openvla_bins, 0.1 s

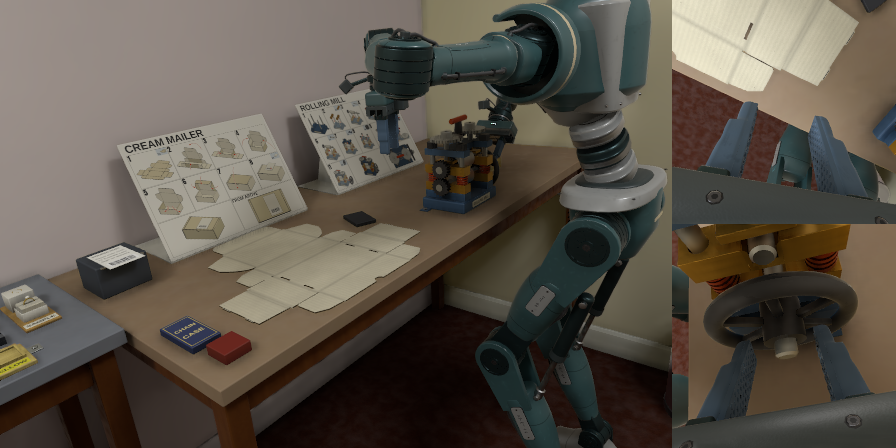R 426 -184 1509, -40 89 -23, -74 -16 65, 46. L 116 -171 1144, 11 93 34, 46 -35 82, 42. Base. Camera 471, -10 -93 -34

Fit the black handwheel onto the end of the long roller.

131 116 128 128 128 128 108 128 128 128 128 128 128 96 128 128 128
